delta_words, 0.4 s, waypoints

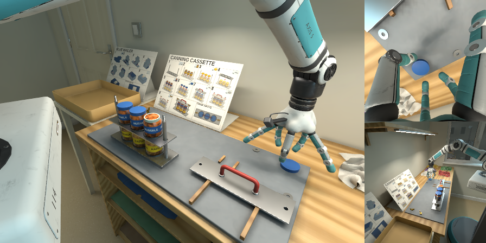R 318 359 459, -1 100 0, 58 1 82, 67, tips 0 -41 147, 113 -36 129, 24 34 147, -24 34 147, -112 -37 129. Base. Camera 1252, 0 48 88, 100 1 0

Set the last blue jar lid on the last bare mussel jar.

R right 28 down 12 near 6 tipright 1 open 1t500500500i500500500m500500500r499500500l500500500
